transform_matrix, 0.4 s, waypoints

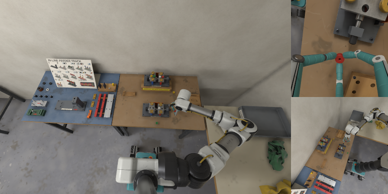R 460 -243 94, 1 0 -100, 96 -27 0, 16, tips 0 -13 199, 12 7 199, -13 7 199. Base. Camera 39 -8 1168, 45 3 -89, 5 -100 -1
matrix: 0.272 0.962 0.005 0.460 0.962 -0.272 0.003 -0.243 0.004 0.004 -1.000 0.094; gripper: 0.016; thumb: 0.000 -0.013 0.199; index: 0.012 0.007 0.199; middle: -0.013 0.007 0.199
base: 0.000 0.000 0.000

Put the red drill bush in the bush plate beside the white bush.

matrix: 0.008 1.000 -0.002 0.484 1.000 -0.008 0.000 -0.133 0.000 -0.002 -1.000 0.114; gripper: 0.000; thumb: 0.000 -0.006 0.196; index: 0.000 0.000 0.194; middle: -0.002 0.001 0.195
